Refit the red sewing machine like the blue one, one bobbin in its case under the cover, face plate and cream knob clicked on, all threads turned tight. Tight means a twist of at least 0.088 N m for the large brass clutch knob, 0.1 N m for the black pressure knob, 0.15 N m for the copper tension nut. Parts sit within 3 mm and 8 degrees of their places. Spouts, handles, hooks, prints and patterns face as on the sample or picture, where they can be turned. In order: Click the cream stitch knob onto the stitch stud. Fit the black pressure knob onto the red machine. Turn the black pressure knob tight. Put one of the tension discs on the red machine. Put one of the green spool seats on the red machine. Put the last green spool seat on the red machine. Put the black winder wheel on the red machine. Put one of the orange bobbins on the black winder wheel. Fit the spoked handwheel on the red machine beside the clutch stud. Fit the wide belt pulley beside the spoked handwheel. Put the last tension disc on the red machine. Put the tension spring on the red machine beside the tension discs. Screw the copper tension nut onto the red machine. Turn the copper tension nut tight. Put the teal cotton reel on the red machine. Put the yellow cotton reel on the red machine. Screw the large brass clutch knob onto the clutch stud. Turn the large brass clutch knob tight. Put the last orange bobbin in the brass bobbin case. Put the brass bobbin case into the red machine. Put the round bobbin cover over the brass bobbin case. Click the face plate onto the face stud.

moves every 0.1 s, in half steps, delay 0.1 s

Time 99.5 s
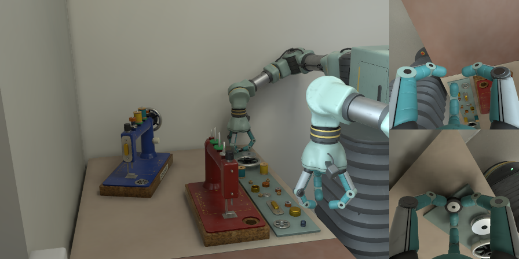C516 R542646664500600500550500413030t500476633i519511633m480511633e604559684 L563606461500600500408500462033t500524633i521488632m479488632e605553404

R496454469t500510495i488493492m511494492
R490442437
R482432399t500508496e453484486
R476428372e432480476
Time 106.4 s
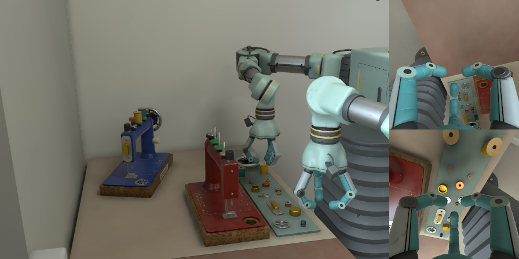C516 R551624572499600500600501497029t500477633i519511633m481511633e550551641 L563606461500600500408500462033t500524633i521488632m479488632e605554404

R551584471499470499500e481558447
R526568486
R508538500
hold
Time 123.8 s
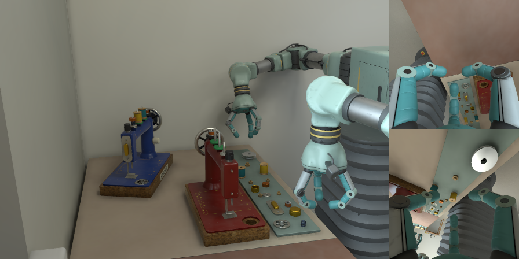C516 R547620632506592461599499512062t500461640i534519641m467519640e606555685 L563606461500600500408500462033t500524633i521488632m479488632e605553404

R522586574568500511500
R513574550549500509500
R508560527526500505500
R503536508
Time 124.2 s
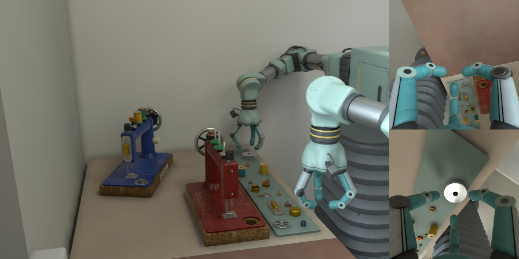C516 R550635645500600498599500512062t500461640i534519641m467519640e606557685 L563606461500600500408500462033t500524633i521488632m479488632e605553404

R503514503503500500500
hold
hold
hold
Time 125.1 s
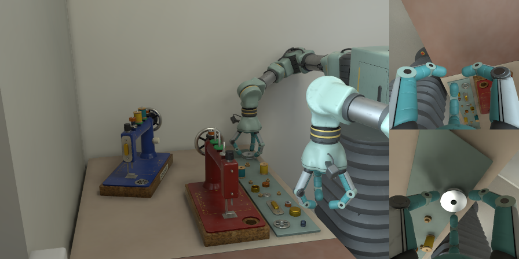C516 R550642645500600500599500512062t500461640i534519641m467519640e604559684 L563606461500600500408500462033t500524633i521488632m479488632e605553404

R501508499i496498494m504498494
R503504500i496498495m504498496
Ri496498497m504498498
R503502500t500501499i499500500m500500499
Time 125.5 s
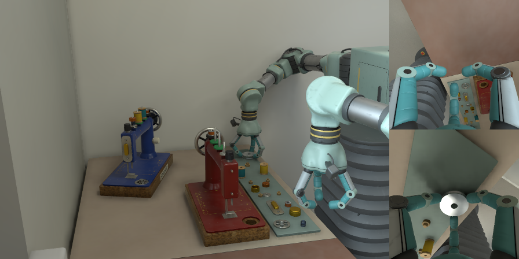C516 R550644645500600500599500512051t500466635i529517634m471516634e602558684 L563606461500600500408500462033t500524633i521488632m479488632e605553404

Rt500503501i497498499m503498499
R501502499t500507501i489494495m510494495
R503498500t500512498i482490490m517490491
R503486500t500514496i481489490m519490490
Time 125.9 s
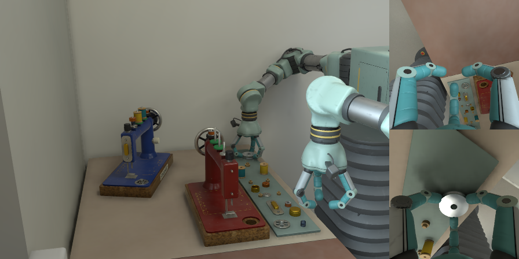C516 R550645645500600500599500512048t500467636i528516633m472515633e602559684 L563606461500600500408500462033t500524633i521488632m479488632e605553404

R501470499
R498440490490500499500i483491491
R493412478479500497500t500515494
R488394457456500492500m517492491
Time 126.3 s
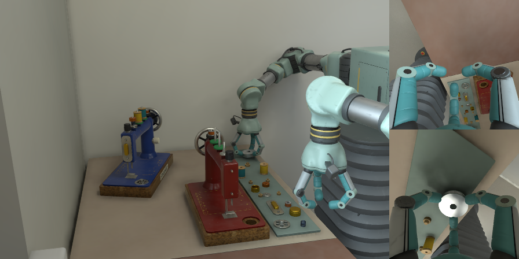C516 R550641645500600499599500512046t500467637i526515632m474514632e604558684 L563606461500600500408500462033t500524633i521488632m479488632e605553404

R482392437437500488500
R474396425424500488500
R465402419420500486500
R454416417419500488500
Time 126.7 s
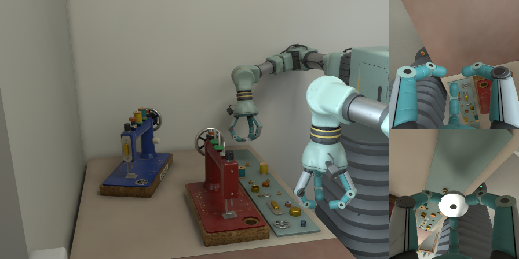C516 R548625636505596472599498512046t500468637i526515632m474514632e606556685 L563606461500600500408500462033t500524633i521488632m479488632e605553404

R441430413417500486500
R425450410419500488500t500515493i484491492m517492492e409512466
R410464406420500486500e387528448
R393482404420502486500
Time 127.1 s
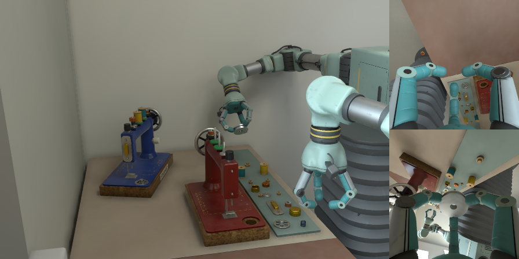C516 R537609619512566426599497514046t500468637i526515632m474515632e596557682 L563606461500600500408500462033t500524633i521488632m479488632e605553404

R384494402420502486500
R384502404424502488500
R394502411430502490500
R426502424450502492500t500515492
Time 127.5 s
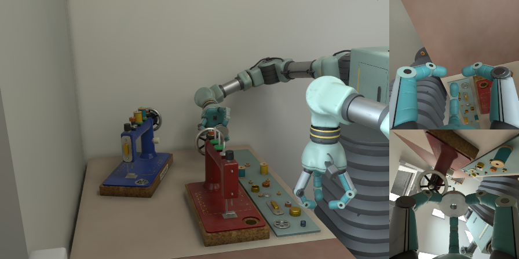C516 R517606601516524404599496515046t500468637i527515633m474515632e574568667 L562606461500600500408500462033t500524633i521488632m479488632e605554404

R462500438469502496500
R491496459
hold
Rm516491493
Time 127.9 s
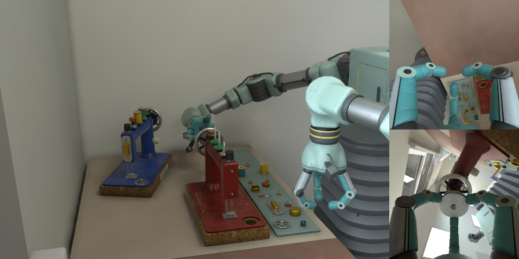C516 R507607590516500401599496516046t500468637i527515633m474515632e563579654 L562606461500600500408500462033t500524633i521488632m479488632e605553404

hold
hold
hold
R503496497
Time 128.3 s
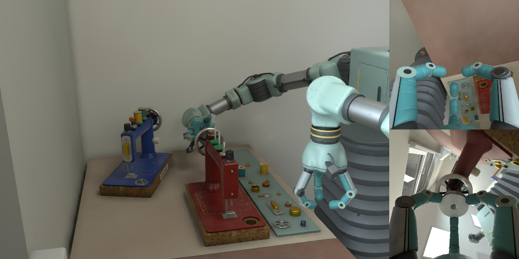C516 R507606589515500401599496515046t500469636i527515633m473515633e563579654 L563606461500600500408500461033t500524633i521488632m479488632e605553404

R503496494
R502496491500502500500
R504496490
R504496490t500515492i484490493m517490492
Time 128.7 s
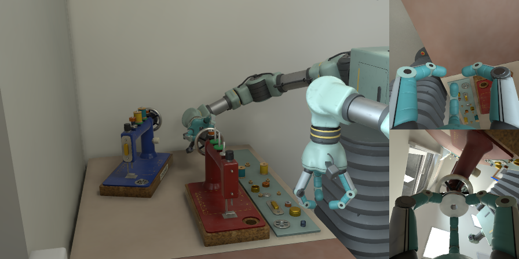C516 R507606588515500401599496515046t500469636i527516633m473515633e563579654 L563606461500600500408500462033t500524633i521488632m479488632e605553404

R505496491
R505496488
R507498487
R505498486
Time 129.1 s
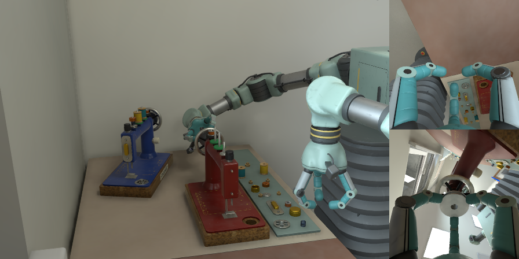C516 R507606587515500401599496514046t500469636i527516634m474516633e563579654 L563606461500600500408500462033t500524633i521488632m479488632e605553404

R505496486
R505496486
R505496486i482490491m516490492
R505498486
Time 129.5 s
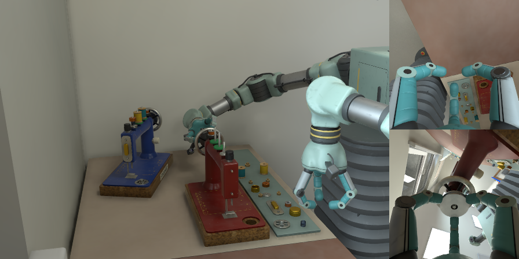C516 R507606584514500401599496514046t500469636i527516634m474516633e563579654 L563606461500600500408500462033t500524633i521488632m479488632e605553404

R505498486
R505498488
R505496491
hold
